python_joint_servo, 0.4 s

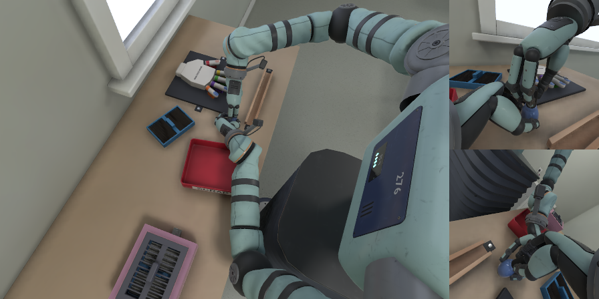R joints 42 55 -49 94 125 -83 -51, 413 -196 863, 1 1 -100, -30 96 1, 9, tips 12 28 104, 20 49 106, 6 51 105. L joints 32 1 -58 79 3 -44 113, 417 -193 823, 3 -78 -63, -100 -4 0, 25, tips 14 -18 105, 19 -56 105, 3 -56 105. Torso joints 292. Base. Camera 268 227 1513, 15 -40 -90, -90 -44 5
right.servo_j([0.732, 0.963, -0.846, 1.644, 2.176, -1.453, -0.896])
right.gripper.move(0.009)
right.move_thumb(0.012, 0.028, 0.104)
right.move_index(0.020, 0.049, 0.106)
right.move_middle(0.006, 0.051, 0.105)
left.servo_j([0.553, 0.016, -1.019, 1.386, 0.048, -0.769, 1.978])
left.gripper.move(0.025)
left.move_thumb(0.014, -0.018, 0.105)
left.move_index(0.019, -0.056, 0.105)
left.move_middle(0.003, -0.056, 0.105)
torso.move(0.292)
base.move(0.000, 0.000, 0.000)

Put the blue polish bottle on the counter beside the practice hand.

right.servo_j([0.732, 0.962, -0.848, 1.641, 2.173, -1.451, -0.894])
right.move_thumb(0.016, 0.027, 0.105)
right.move_index(0.020, 0.051, 0.106)
right.move_middle(0.005, 0.050, 0.105)
left.servo_j([0.557, 0.017, -1.020, 1.384, 0.053, -0.765, 1.975])
left.gripper.move(0.011)
left.move_thumb(0.014, -0.044, 0.096)
left.move_index(0.017, -0.041, 0.100)
left.move_middle(0.004, -0.049, 0.102)
